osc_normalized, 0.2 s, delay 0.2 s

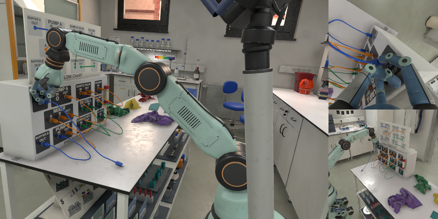R 684 20 243, 41 -1 -91, 91 -1 41, 19, tips 0 26 99, 7 -8 138, -16 -4 141. Base. Camera 25 657 455, 26 -93 -25, -95 -29 8

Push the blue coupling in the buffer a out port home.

[-0.006, -0.006, -0.002, 0.000, 0.000, 0.000, 0.95, 0.000, 0.003, 0.018, 0.000, 0.000, 0.000, 0.000, 0.000, 0.000, 0.002, 0.000, 0.000]
